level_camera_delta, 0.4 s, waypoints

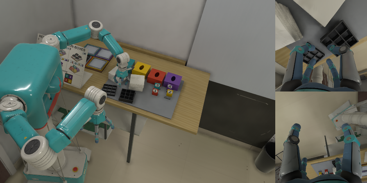R -108 887 638, 0 100 0, -10 0 99, 126, tips 0 -73 124, 73 0 123, 0 73 123, -72 0 123. L -14 1099 1191, 0 100 0, 98 0 -19, 47, tips 0 30 124, 30 0 123, 0 -30 123, -30 0 123. Base. Camera 2023, 7 70 71, 100 -9 0

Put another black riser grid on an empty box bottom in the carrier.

R499500500501500500499t500501500i500500500m500499500r500500500 L546499451499498499501t500500500i500500500m500500500r500500500 B500500499
